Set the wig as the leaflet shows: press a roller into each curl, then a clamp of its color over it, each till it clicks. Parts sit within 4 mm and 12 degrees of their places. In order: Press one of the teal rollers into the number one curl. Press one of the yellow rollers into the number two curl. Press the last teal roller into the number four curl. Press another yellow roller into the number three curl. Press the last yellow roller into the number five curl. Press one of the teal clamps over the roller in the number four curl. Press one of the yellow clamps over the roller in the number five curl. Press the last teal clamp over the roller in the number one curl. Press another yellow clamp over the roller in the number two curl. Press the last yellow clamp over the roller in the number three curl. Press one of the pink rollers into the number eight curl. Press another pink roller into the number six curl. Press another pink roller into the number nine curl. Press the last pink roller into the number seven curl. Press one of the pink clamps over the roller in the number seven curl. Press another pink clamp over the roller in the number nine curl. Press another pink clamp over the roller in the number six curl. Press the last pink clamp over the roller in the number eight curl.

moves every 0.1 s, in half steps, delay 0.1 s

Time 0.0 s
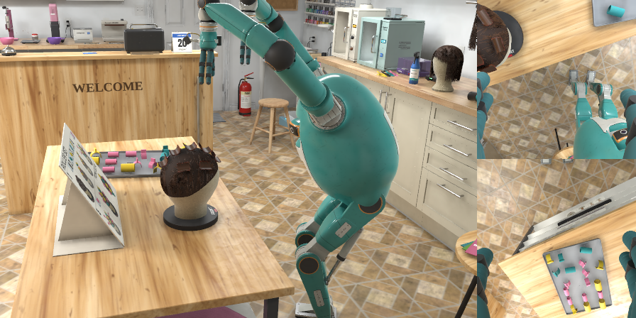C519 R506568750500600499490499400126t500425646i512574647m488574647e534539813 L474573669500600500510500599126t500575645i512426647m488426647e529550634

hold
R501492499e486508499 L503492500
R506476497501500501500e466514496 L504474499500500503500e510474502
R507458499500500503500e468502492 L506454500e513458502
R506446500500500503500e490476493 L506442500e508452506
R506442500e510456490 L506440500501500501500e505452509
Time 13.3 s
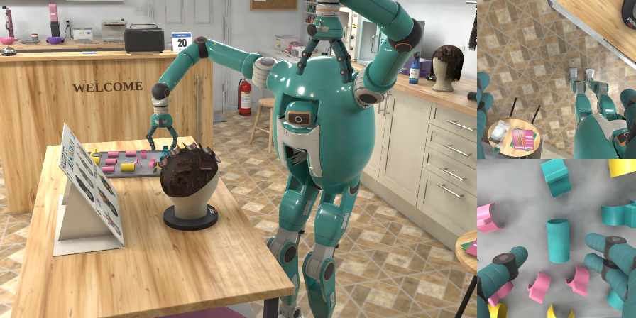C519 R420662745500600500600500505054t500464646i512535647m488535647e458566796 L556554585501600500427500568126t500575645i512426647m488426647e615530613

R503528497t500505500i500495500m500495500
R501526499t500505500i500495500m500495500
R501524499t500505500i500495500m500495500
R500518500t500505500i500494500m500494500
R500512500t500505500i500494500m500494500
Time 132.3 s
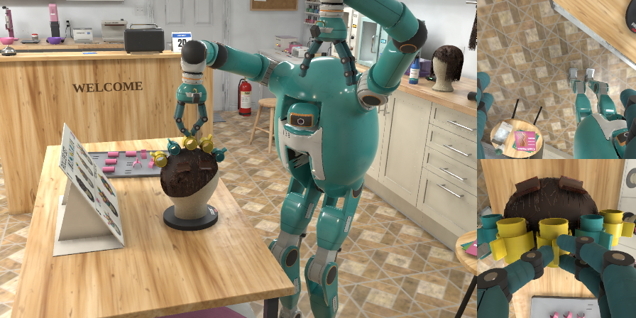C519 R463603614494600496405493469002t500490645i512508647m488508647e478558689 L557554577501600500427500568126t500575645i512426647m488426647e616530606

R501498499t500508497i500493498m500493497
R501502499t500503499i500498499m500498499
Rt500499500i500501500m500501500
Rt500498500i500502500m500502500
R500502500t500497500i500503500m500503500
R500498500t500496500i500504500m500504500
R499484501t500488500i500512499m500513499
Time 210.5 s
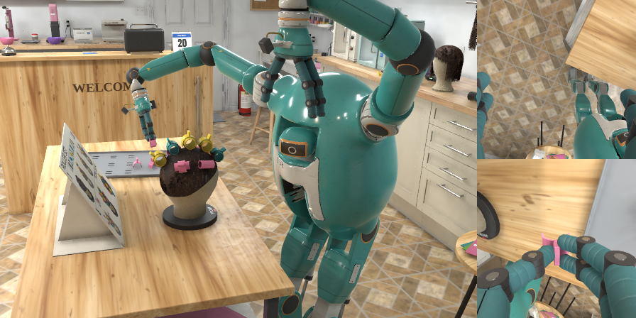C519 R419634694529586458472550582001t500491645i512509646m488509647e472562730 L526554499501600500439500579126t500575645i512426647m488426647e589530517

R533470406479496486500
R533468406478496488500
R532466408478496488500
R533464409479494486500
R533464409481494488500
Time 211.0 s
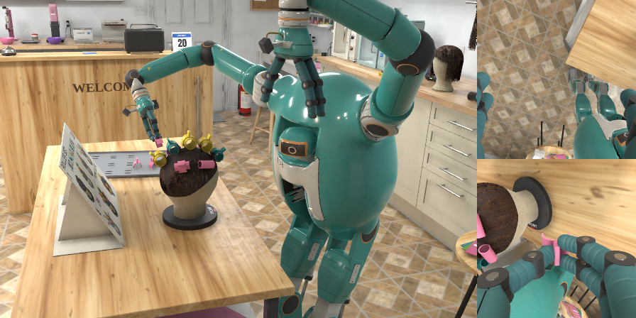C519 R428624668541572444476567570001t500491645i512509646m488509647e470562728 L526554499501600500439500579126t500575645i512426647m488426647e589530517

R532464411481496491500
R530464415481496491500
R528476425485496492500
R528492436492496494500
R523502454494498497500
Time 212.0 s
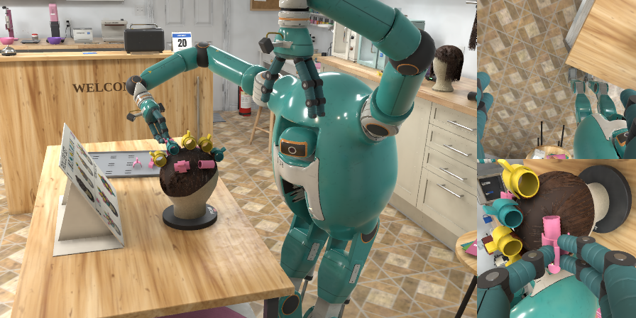C519 R440617640551558436479580556001t500491645i512509646m488509647e465563723 L526554499501600500439500579126t500575645i512426647m488426647e589530517

R502504496496500498500
R505508490490498498500
R506510486489498500500
R508510485490498498500
R512512483
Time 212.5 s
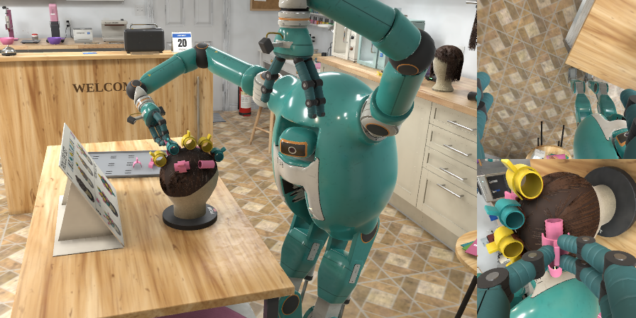C519 R441619637552552432480584549001t500491645i512509646m488509647e464564722 L526554499501600500439500579126t500575645i512426647m488426647e589530517

R513514482
R513512482
R512512483
R512512486
R512512486
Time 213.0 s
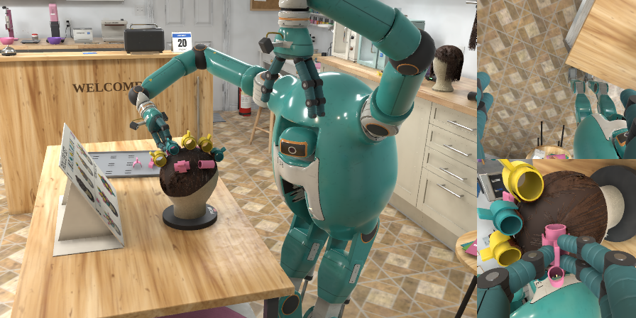C519 R444622634552552432480585549000t500491645i512509646m488508646e463565722 L526554499501600500439500579126t500575645i512426647m488426647e589530517

R512510486
hold
R510508488
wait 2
R507504493
R503500497
R500498503
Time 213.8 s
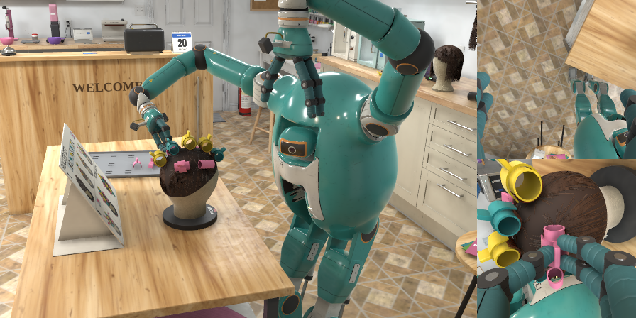C519 R444622634552552432480585549000t500491645i512509646m488508646e463565721 L526554499501600500439501579126t500575645i512426647m488426647e589530517

R498496504
R498496504
hold
hold
hold
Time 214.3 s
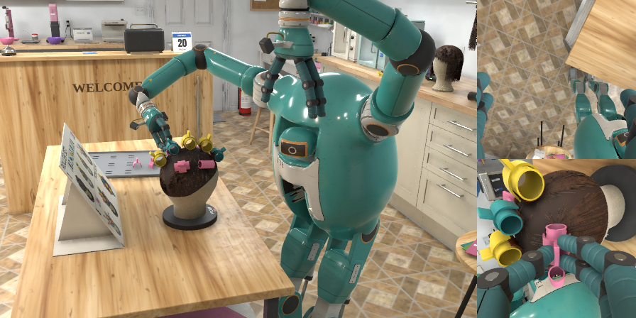C519 R444621634552552432480585549001t500491645i512509646m488508647e463565721 L526554498501600500439500579126t500575645i512426647m488426647e589530517

R499502501t500506498i500496499m500496499
R500504500t500500499i500499500m500499500
Rt500498500i500502500m500502500
Rt500498500i500503500m500503500
R500500500t500497500i500505500m500505500
R500498503t500493500i500508500m500509500
R492492512t500485499i500513500m500514500
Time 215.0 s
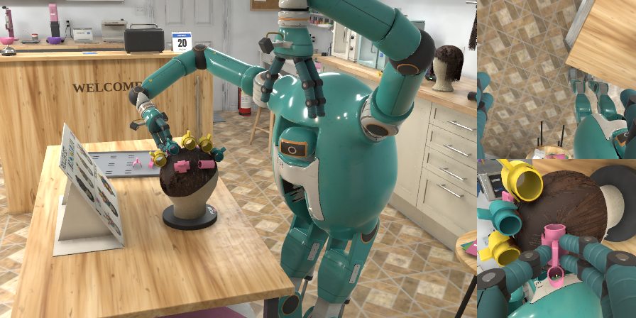C519 R444621634552552432480585549009t500486646i512513646m488512647e463565722 L526554499501600500439500579126t500575645i512426647m488426647e589530517

R481484523500502500500t500488500
R470482538504506499500t500493500
R464488550509510498500
R465506551516518496500
R470522547521524497500
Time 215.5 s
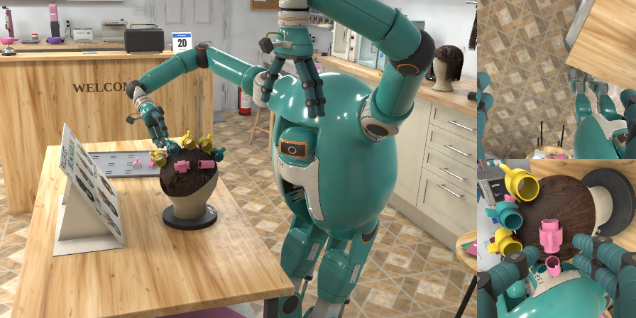C519 R437619643549554432484583554034t500474646i512524647m488525647e466564725 L526554499501600500439500579126t500575645i512426647m488426647e589530517

R473530544523528495500
R473532544524528494500
R471532546524528494500
R471532546524528494500
R473530547524528494500
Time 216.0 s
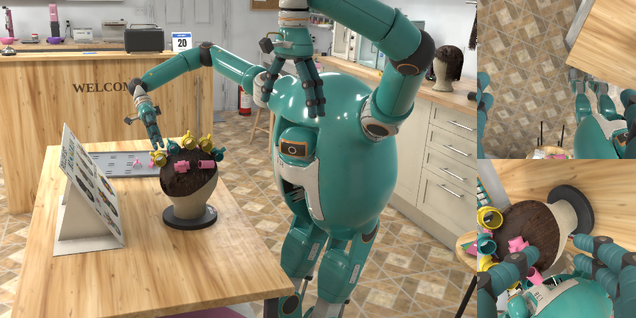C519 R429627655535566434505569572034t500474646i512525647m488525647e470563728 L526554499501600500439500579126t500575645i512426647m488426647e589530517

R471530548523530492500
R471530548521530494500
R473530550523528495500
R473528550524528494500
R471528551521530494500
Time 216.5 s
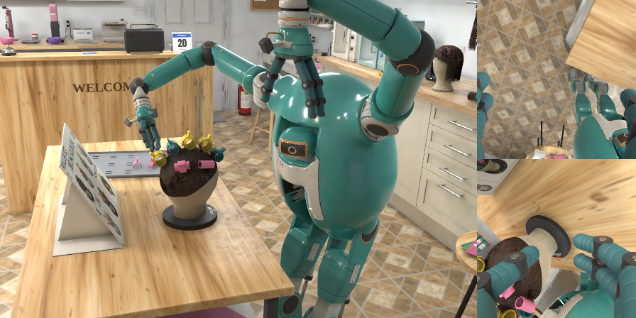C519 R421635669522578441530552580034t500474646i512525647m488525647e472562730 L526554499501600500439500579126t500575645i512426647m488426647e589530517

R471528551521530494500
R472526553523530495500
R472524553523528495500
R474524554523530495500
R472522553523530495500
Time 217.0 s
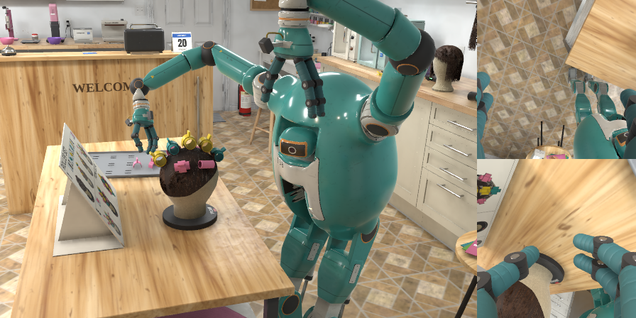C519 R413643684512588453555533577034t500474646i512525647m488525647e472563730 L526554499501600500439500579126t500575645i512426647m488426647e589530517

R474520554523530495500
R474520554521528497500
R475518556521530497500
R475518556521530497500
R475516556523530498500
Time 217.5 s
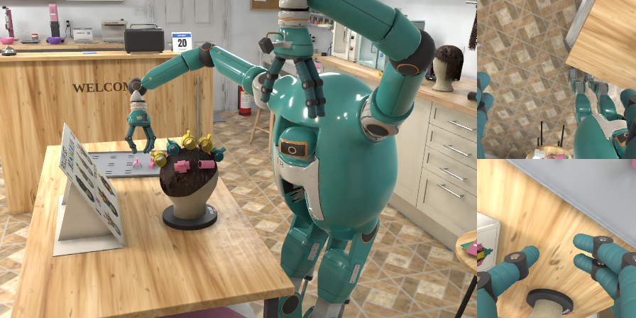C519 R406648699505595469576516563034t500474646i512525647m488525647e470564729 L526554499501600500439500579126t500575645i512426647m488426647e589530517

R475514556523530498500
R477512557524530500500
R478510556524528500500
R478510553523528501500
R481510547520524501500
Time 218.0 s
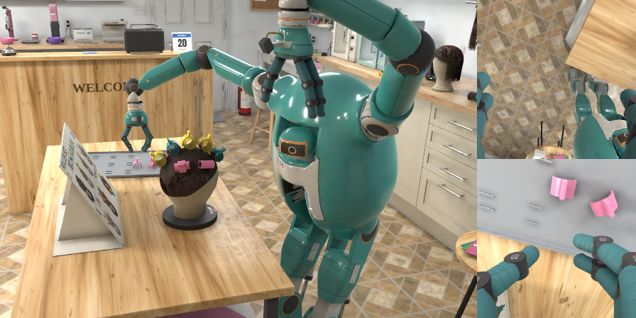C519 R399652714501599489591504541034t500474646i512525647m488525647e467567727 L526554499501600500439500579126t500575645i512426647m488426647e589530517

R484514539517520501500e485504484
R489518526511514500500
R491520517507510502500
R498516513
hold
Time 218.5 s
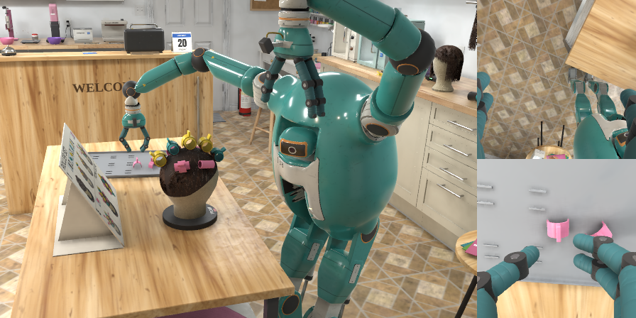C519 R396657723500600500596500527034t500474646i512525647m488525647e464568724 L526554498501600500439500579126t500575645i512426647m488426647e589530517

R500500500
hold
R501502499t500504500i500496500m500495500
R500510500t500505500i500495500m500494500
R501520501501502499500t500505500i500495500m500494500
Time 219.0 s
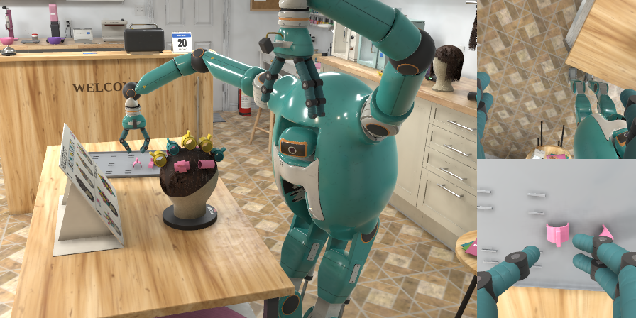C519 R396657723500600500596500527029t500477646i512522647m488522647e464569724 L526554499501600500439500579126t500575645i512426647m488426647e589530517

R501526501t500505500i500495500m500494500
R500526500501502501500t500505500i500495500m500494500
R503524500t500505500i500495500m500494500
R503522500t500505500i500495500m500494500
R500518500t500505500i500495500m500494500
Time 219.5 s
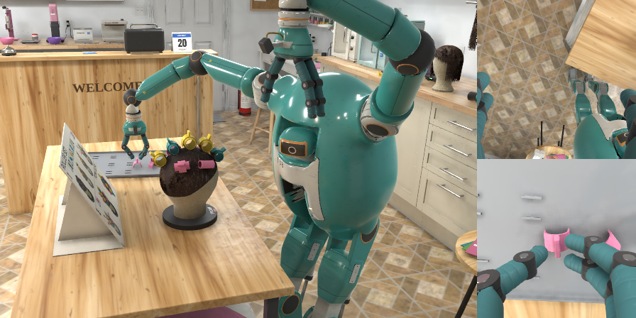C519 R396664723500600501597500526013t500484646i512515647m488513647e462571722 L526554499501600500439500579126t500575645i512426647m488426647e589530517

R500512500t500505500i500495500m500494500
R500506500t500505500i500495500m500494500
Rt500505500i500495500m500494499
Rt500501500i500498500m500498499
Rt500504498i500497499m500496498
R500498500t500508496i500494497m500493497
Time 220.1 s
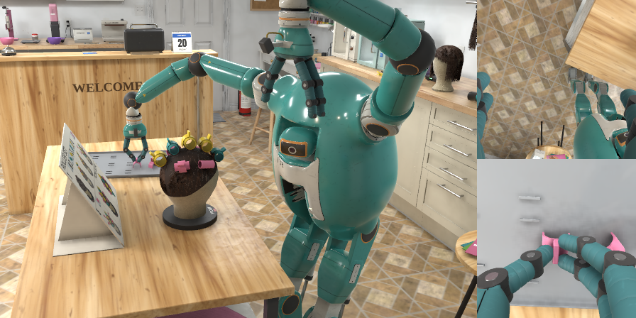C519 R396666723500600501597500526004t500489646i512510647m488508647e462572722 L526554499501600500439500579126t500575645i512426647m488426647e589530517

R500484500t500511494i500492496m500491496
R499466499
R500446497t500511495m500491496
R502434490500498500500t500510496i500492497
R508428471504490502500
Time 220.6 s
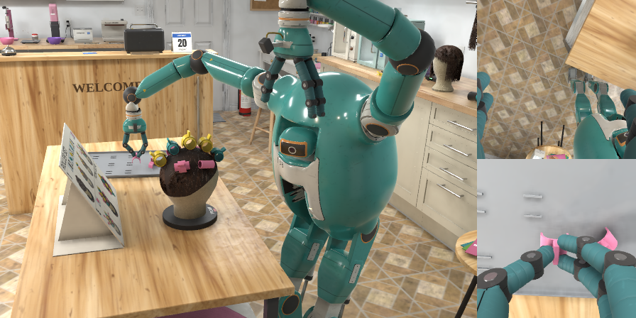C519 R396657723500600501597500526001t500490645i512509646m488507647e465567725 L526554499501600500439500579126t500575645i512426647m488426647e589530517

R515428445508482503500
R521434429511474506500
R523446422511472506500
R523458427510476505500
R521466440508480503500
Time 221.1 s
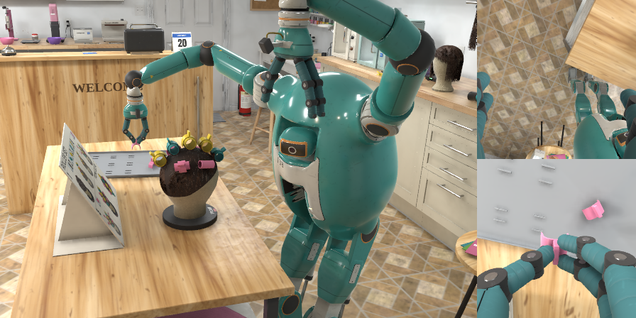C519 R401640706494599509589502545001t500490645i512509646m488507647e471562729 L526554499501600500439500579126t500575645i512426647m488426647e589530517

R516474455507484502500
R510482469504490502500
R506492483503494500500
R503498494500498500500
hold
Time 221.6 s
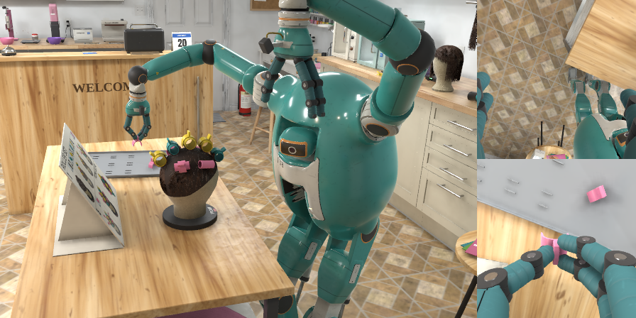C519 R405634698490599513584501554001t500490645i512509646m488507647e472561729 L526554499501600500439500579126t500575645i512426647m488426647e589530517

hold
B500500499
B500503491
B501507475
R500498500 B502511458
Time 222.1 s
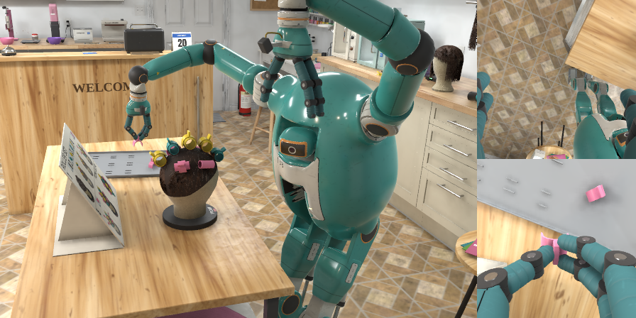C519 R406635700491599513585501553001t500490645i512509646m488507647e475561731 L524554499501600500440500580126t500575645i512426647m488426647e586530515

B502514445
B503516437
B503517433
B503516436
B502514445
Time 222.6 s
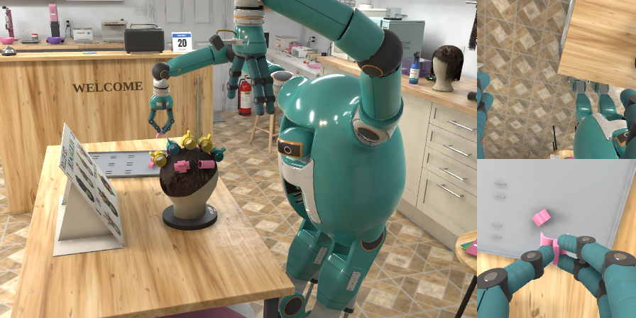C519 R429634727494599514595501533001t500490645i512509646m488507647e504561742 L500554505501600500459500591126t500575645i512426647m488426647e563530507

B502511458
B501506474
hold
hold
hold
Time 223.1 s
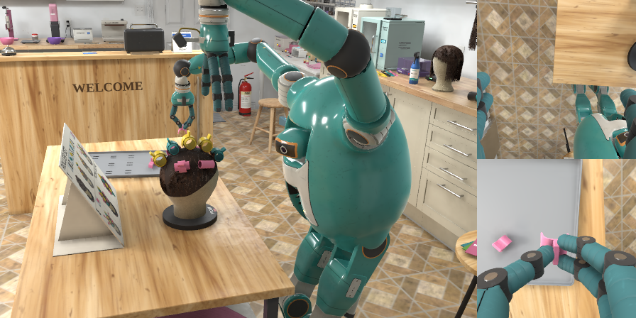C519 R442634738495599515598501522001t500490645i512509646m488507647e515561745 L488554509501600500469500595126t500575645i512426647m488426647e553530505

hold
hold
R496492484501494499500
R493482469502488496500
R491472452502482493500
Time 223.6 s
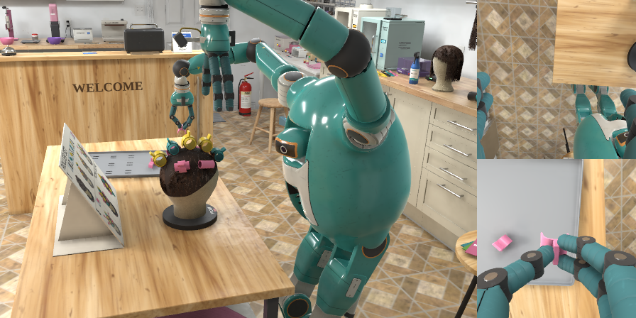C519 R441633736496599515597500525001t500490645i512509646m488507647e514561744 L488554510501600500469500595126t500575645i512426647m488426647e553530505

R490464436503476492500
R488456419506470489500
R487450409508466488500
R488448405508466488500
R493446401509466486500
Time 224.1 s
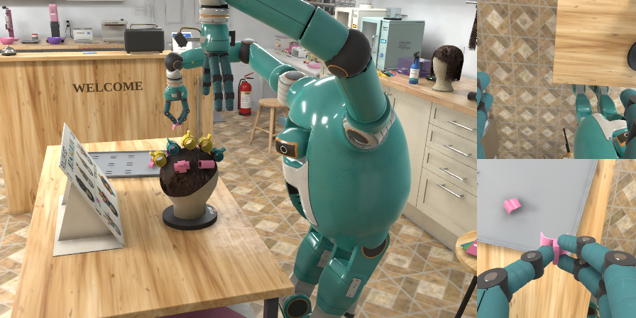C519 R438622716500598520587490549001t500490645i512509646m488507647e502561738 L488554509501600500469500595126t500575645i512426647m488426647e553530505

R498446401511466485500
R501446401512468486500e440486444
R504448401512470486500e442482437
R507448401513470485500e443474427
R511450400515470484500e449464419
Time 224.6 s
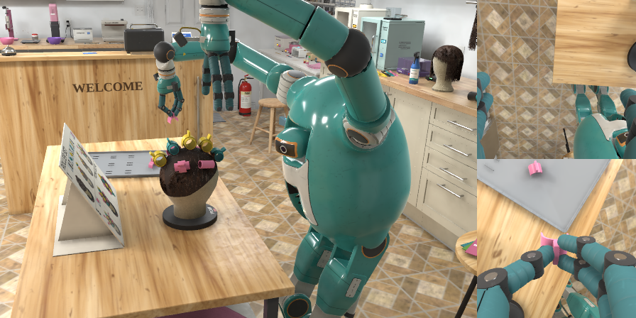C519 R439607689505595531566474571001t500490645i512509646m488507647e486557722 L488554510501600500469500595126t500575645i512426647m488426647e553530505

R514446400515472486500e461446411
R519450400515474486500e471438404
R525454401518474487500e481434397
R528454401519472485500e490434389
R529456399518472487500e502434384
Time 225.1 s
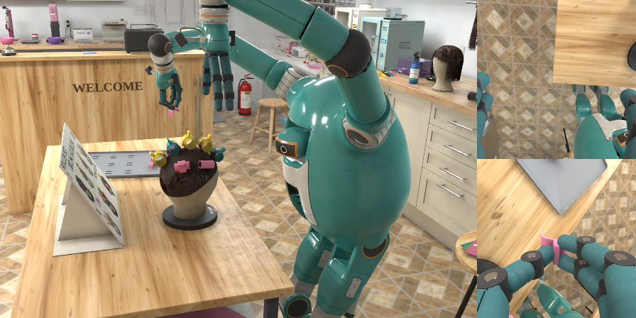C519 R444594663507588547541455579001t500490645i512509646m488507647e479541695 L488554510501600500469500595126t500575645i512426647m488426647e553530505

R535460399518474487500e513438382
R541466400519474488500e522444373
R544472400520472489500e533450371
R548478401520472489500e543458370
R553484402520472489500e549472373
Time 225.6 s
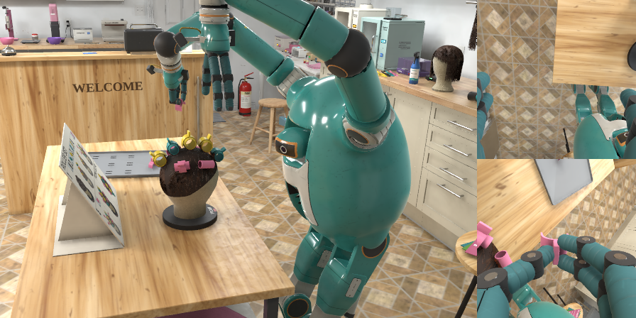C519 R454584636502577564514437576001t500490645i512509646m488507647e487527661 L488554509501600500469500595126t500575645i512426647m488426647e554530505

R556494402522470491500i500491496e553486378
R559506405520468492500e547504389
R562516408520468495500e546514400
R561530413518468499500e543524405
R563536415515466502500e557522406
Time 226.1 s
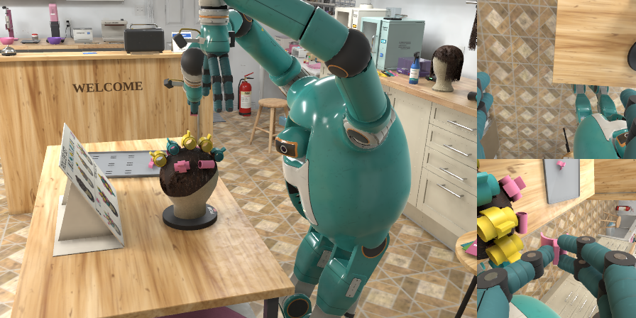C519 R470585610487563576489423562001t500490645i512509646m488507647e500528631 L488555509501600500469500595126t500575645i512426647m488426647e553531505

R561552422514466503500e566526409
R558568430512466508500e564532419
R549578438508468512500
R543582446505470514500
R530578464504474513500
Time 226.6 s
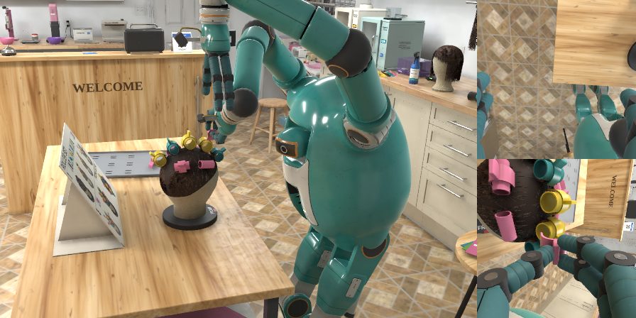C519 R484602591459552575478415547001t500490645i512509646m488507647e515538611 L488554509501600500469500595126t500575645i512426647m488426647e554530505

R516570482502478511500
R501554499500486508500
R491534511
R490516510
hold
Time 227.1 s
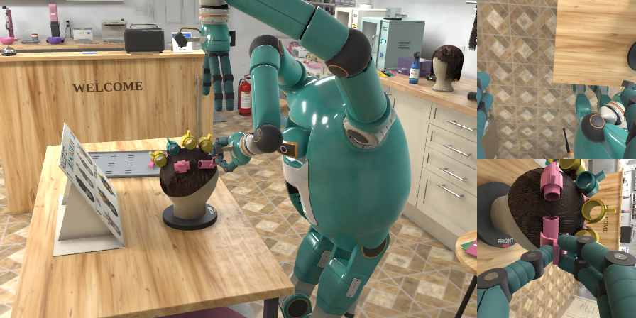C519 R486616589445547569479412543001t500490645i512509646m488507647e517543606 L488554509501600500469500595126t500575645i512426647m488426647e554530505

hold
R501500501500498500500
hold
R500500500
hold
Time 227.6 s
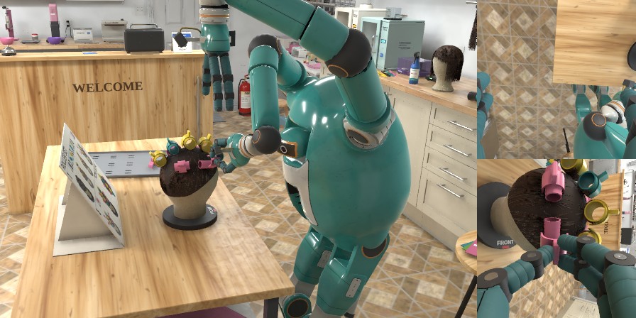C519 R486617589445547569479412543001t500490645i512509646m488507647e517543607 L488554510501600500469500595126t500575645i512426647m488426647e554530505

R497506506
R494512514
R489516518499500501500
R488516519
R485516519
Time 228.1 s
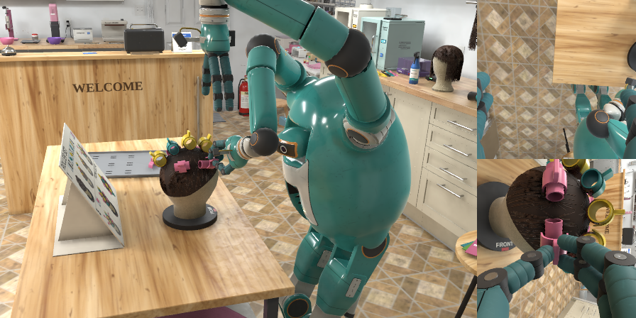C519 R484620592444547568479412543001t500490645i512509646m488507647e515543608 L488554510501600500469500595126t500575645i512426647m488426647e554530505

R485514519e496500501
R487514518
R488512514
R488512514
R487514515
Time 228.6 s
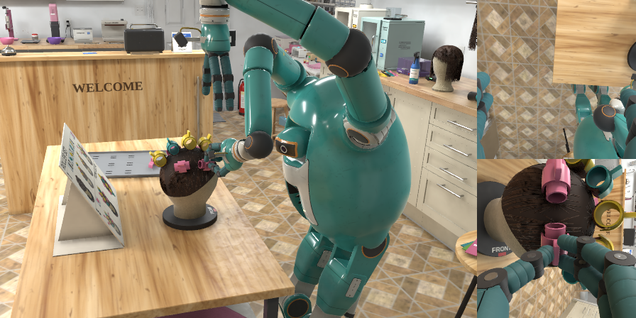C519 R481622595444547568479412544000t500490645i512509646m488507646e514543608 L488554509501600500469500595126t500575645i512426647m488426647e554530505

R487512515
R490510512500500500500
hold
hold
R495506507
R500500500
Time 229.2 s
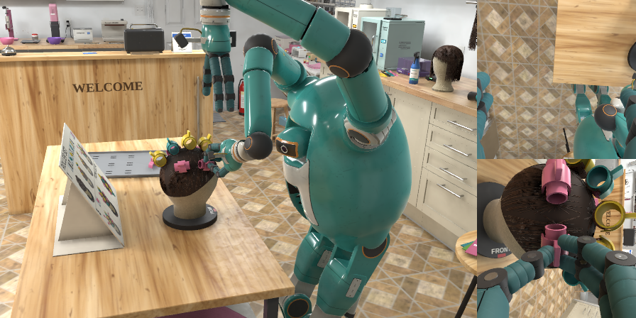C519 R481623596444547568480412543001t500491644i512509646m488508646e514543608 L488554509501600500469500595126t500575645i512426647m488426647e553530505

R503496497
R504496496
R504496496t500510496i500492497
hold
hold
hold
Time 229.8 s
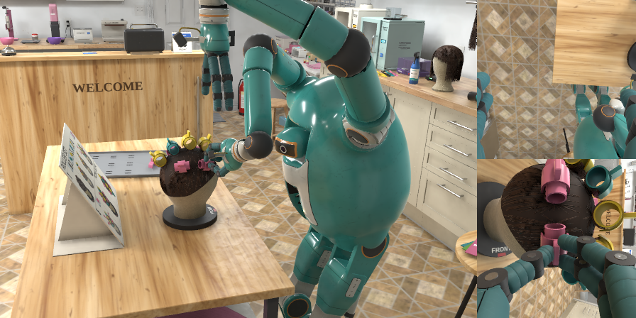C519 R481622596444547568480412544002t500490645i512509646m488507647e514543608 L488554510501600500469500595126t500575645i512426647m488426647e554530505

R501500499t500505498i500496499m500495498
R500502500t500500499i500501500m500499500
Rt500498500i500501500m500502500
Rt500497500i500503500m500503500
R501500499t500496500i500504499m500504499
R503498497t500493500i500508499m500509499
R510490490t500487500i500513500m500515500
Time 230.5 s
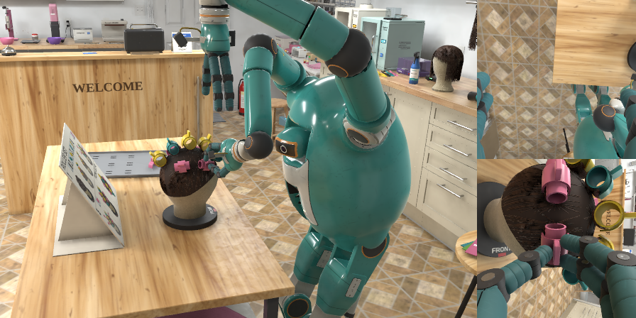C519 R481622595444547568480412544010t500486645i512513646m488511647e514543608 L488554509501600500469500595126t500575645i512426647m488426647e554530505

R518478484
R520458487497502494500
R517442498493506490500m500503500
R502430526488512484500
R485424555482516478500
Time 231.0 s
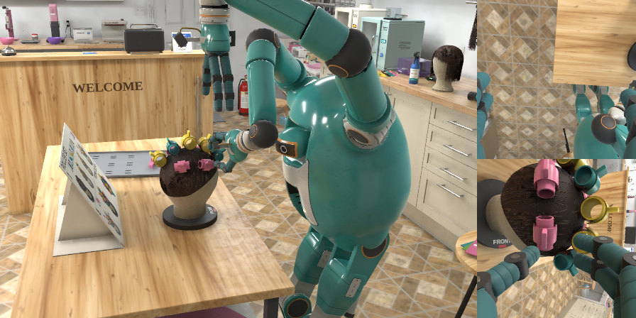C519 R485612594448552568476415547034t500474645i512525647m488525647e513534615 L488554509501600500469500595126t500575645i512426647m488426647e554530505

R472426572481518477500e456422609
R464432579480518478500e460434613
R460438581480520478500
R454444583478522479500
R446456586478524482500
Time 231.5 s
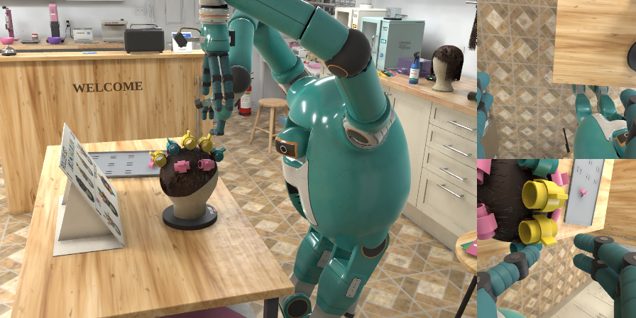C519 R477594613473573562470432567035t500474645i512525647m488525647e502518647 L488554509501600500469500595126t500575645i512426647m488426647e554530505

R441468587479524486500
R440478588479524489500e473500609
R437488588478524491500
R436498587479524492500e467530609
R434508588479524495500
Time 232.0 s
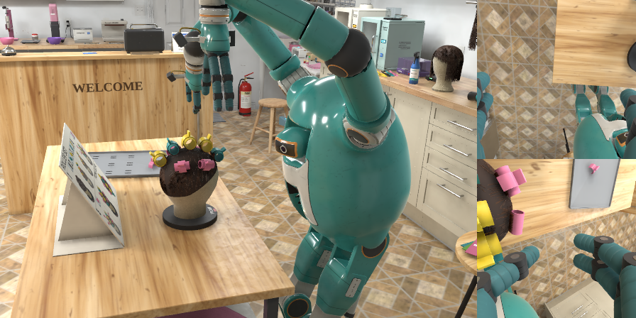C519 R462587637495588548480452585035t500474645i512525647m488525647e493520678 L488554509501600500469500595126t500575645i512426647m488426647e554530505

R436516587482524498500
R437520585483524499500
R442532584483524499500
R442540584483522502500
R443544583484522504500e490548566
